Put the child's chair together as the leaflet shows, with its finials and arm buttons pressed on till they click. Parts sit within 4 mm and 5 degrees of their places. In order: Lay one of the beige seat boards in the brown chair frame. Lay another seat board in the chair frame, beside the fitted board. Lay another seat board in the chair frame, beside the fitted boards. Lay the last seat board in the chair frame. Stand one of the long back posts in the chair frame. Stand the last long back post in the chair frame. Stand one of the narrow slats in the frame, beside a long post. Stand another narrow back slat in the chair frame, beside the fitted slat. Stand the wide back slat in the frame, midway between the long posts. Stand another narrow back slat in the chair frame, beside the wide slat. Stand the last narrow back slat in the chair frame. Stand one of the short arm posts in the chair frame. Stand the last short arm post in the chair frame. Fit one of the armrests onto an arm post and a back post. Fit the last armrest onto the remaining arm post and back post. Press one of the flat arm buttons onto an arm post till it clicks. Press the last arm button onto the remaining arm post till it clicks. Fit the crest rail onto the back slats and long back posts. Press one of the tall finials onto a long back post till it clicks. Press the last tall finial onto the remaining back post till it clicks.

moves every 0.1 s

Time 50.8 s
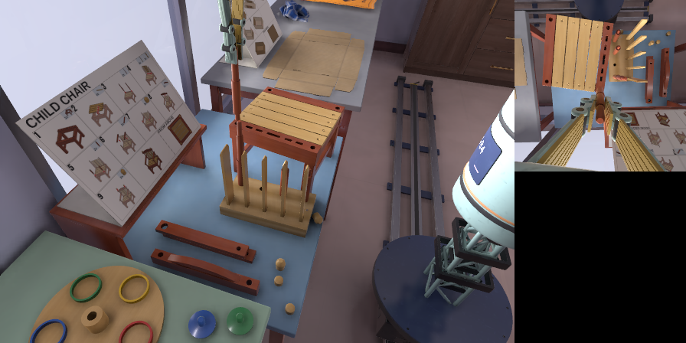C544 R484594462500600500453500412018e565429433

hold
R500500500
hold
R500501500
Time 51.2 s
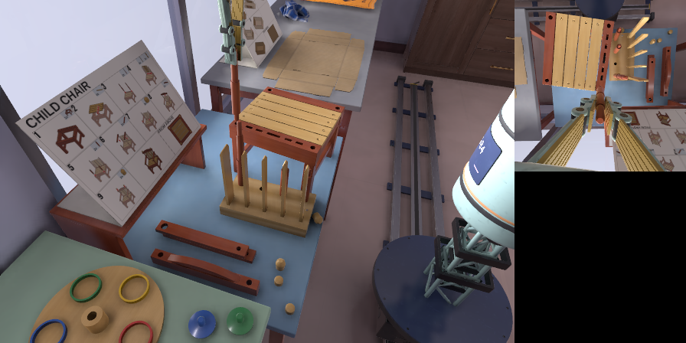C544 R484595462500600500453500412018e565429433

R500503499
R501507499
R501509499
R500509500
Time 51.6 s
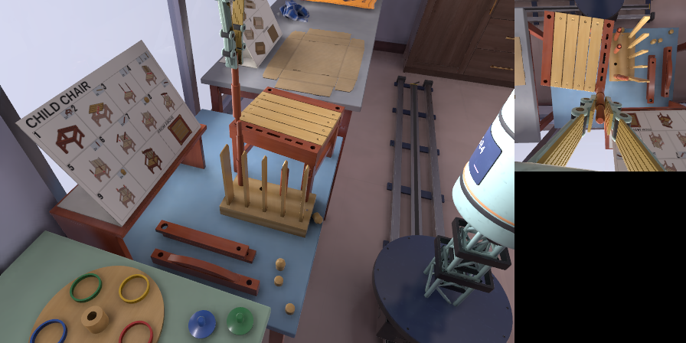C544 R484598462500600500453500412018e564430433

R499509500
R500510500
R500510500
R500509500
